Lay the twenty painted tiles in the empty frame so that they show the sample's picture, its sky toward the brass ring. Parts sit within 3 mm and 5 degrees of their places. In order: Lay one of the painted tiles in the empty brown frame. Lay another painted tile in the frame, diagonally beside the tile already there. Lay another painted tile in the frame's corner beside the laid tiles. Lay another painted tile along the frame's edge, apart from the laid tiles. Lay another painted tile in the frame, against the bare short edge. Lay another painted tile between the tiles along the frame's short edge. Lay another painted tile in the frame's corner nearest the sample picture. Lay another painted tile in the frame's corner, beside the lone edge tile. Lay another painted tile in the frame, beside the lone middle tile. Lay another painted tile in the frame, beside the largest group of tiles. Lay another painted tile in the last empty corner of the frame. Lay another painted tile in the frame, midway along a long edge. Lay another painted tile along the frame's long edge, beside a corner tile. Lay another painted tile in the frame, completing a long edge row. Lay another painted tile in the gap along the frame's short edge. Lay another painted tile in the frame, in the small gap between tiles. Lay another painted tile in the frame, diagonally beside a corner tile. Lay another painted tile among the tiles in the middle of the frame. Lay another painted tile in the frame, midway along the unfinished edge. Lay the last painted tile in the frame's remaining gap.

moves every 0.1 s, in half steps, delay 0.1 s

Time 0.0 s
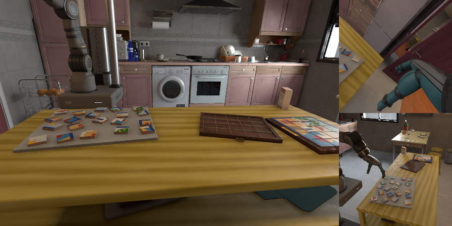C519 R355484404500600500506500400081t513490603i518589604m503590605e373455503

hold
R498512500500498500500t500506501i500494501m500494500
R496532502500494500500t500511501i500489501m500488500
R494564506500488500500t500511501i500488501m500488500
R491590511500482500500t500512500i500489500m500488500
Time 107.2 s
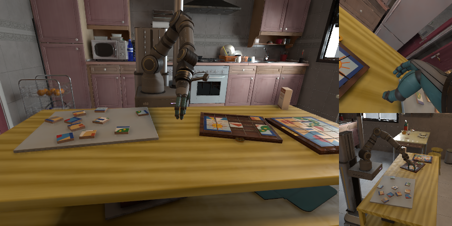C519 R506551396498600491472491404051t513508604i518571605m504571605e510467493

R357500467502506500500
R356498479502506500500
R355498489502508500500
R354500499504508500500
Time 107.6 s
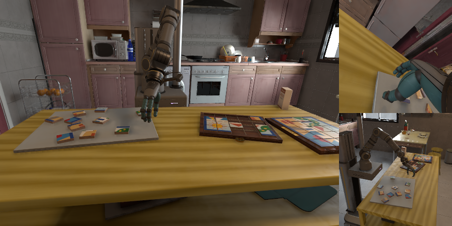C519 R480551391498600493468492405051t513508604i518571605m504571605e496464485

R352500507504508500500
R353500517504506498500
R354498527502508498500
R357498539502508498500
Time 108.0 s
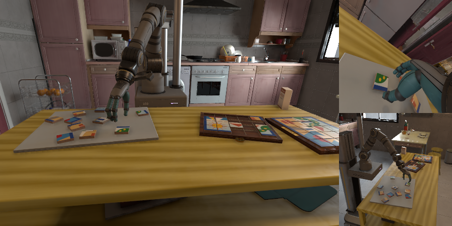C519 R450551394499600495464495407051t513508604i518571605m504571605e479462483

R359500547504508500500
R362500555504508500500
R366502556504508500500
R378510552504508498500
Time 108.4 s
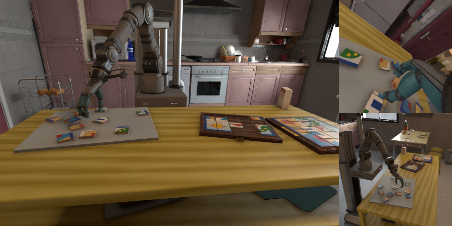C519 R426551404499600497459497409051t513508604i518571605m504571605e465461487

R391518542504508498500
R418524528
R443522516502506500500
R471520508
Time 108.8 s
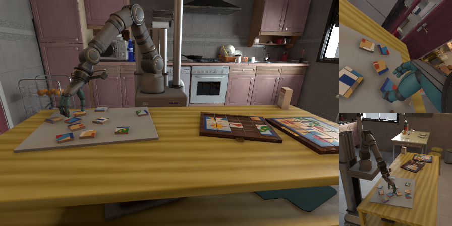C519 R412555408500600499456499410051t513508604i518571605m504571605e455463488

R488516503
hold
hold
hold
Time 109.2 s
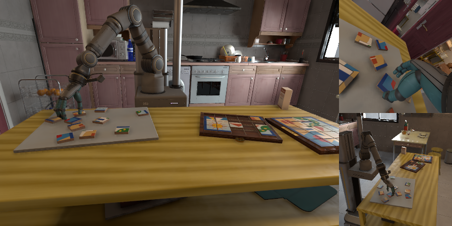C519 R411557409500600499455499411051t513508604i518571605m504571605e454464487

hold
hold
R500500498
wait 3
R502514500500498500500
R502526498
R502528498
R500518498
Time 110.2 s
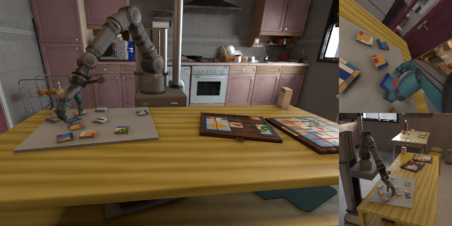C519 R411560408500600499456499410051t513508604i518571605m504571605e452465486

hold
R500504500
hold
hold
hold
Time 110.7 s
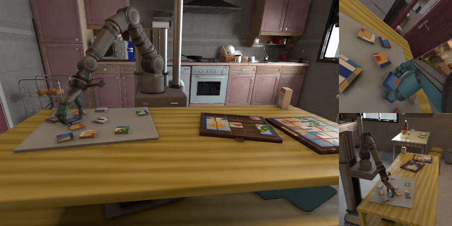C519 R411562408500600499456499410051t513508604i518571605m504571605e452466486

Rt500506500i500495500m500495500
R500502500i500490500m500490500
Rm500493500
Rt500505500i500495500m500495500
Rt500503500i500499500m500501500
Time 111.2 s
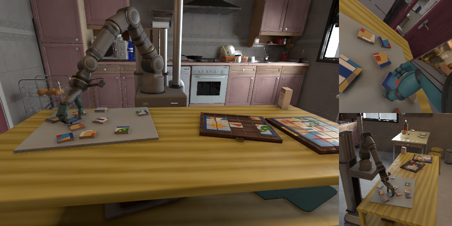C519 R411561409500600499456499410042t513511605i518565606m504565605e452466486

R500500500t500506500i500498500m499500500
R500488500t500505500
R502472500500498500500t500506499i500496499m500498499
R520460498500490500500m500497499
R544458499500480500500
R576462492502466500500
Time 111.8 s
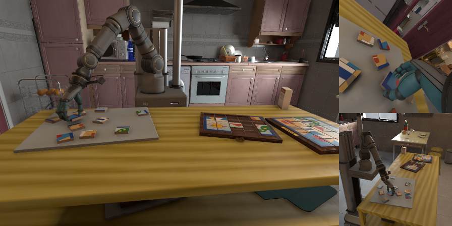C519 R413557408500600499459499409041t512511604i518564605m503565605e454463489

R603464486502452498500
R627476476502440498500
R640488469502434498500
R648498467504434500500
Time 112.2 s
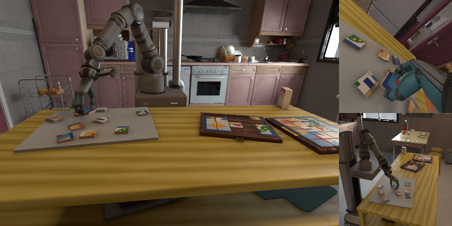C519 R436551405500600500494500400041t512511604i518564605m503565605e455461493

R650500470504436500500
R649500479502440500500
R649498486502444500500
R650500494502446500500
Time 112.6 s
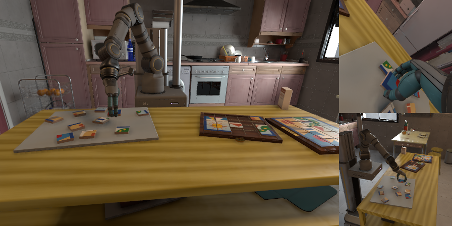C519 R460551401499600502529502404041t512511604i518564605m503565605e456462490

R651500502502448500500
R649500511502448500500
R648498521502450500500
R647498531502450500500
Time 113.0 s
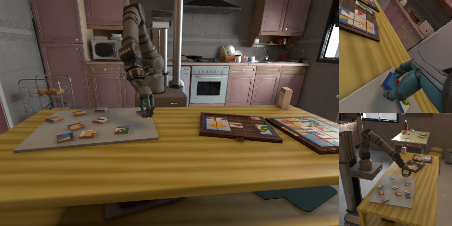C519 R487551403497600503558504419041t512511604i518564605m503565605e460462486

R643498539502450500500
R640500549502450500500
R637500558502450500500
R634500568502450502500
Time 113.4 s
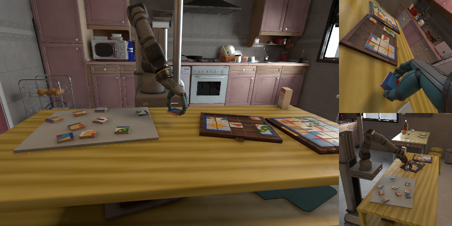C519 R517551412496600503583505445041t512511604i518564605m503565605e465463483

R628502574502450502500
R612512574500452500500
R593524567500456500500
R566528549500468500500
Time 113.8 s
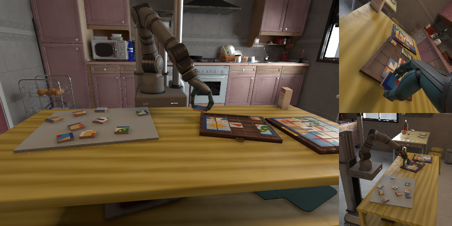C519 R536552424494600502595506469041t512511604i518564605m503565605e470464479

R545524535502478500500
R521520518500488500500
R507516508
hold
